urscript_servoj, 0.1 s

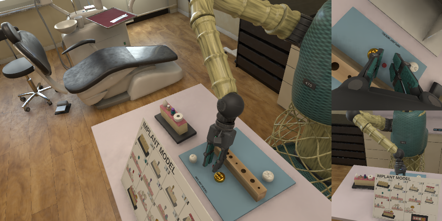R joints 121 17 54 112 -97 -46 71, 711 100 58, 38 19 -91, 45 -89 0, 28. Torso joints 585. Base. Camera 982 544 794, -20 -72 -66, -92 37 -12
servoj([2.1121, 0.2894, 0.9469, 1.9580, -1.6859, -0.7948, 1.2377])
rq_move(192)
set_torso([0.585])
set_base([0.000, 0.000, 0.0000])

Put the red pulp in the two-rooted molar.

servoj([2.1016, 0.2833, 0.9357, 1.9583, -1.7083, -0.7846, 1.2551])
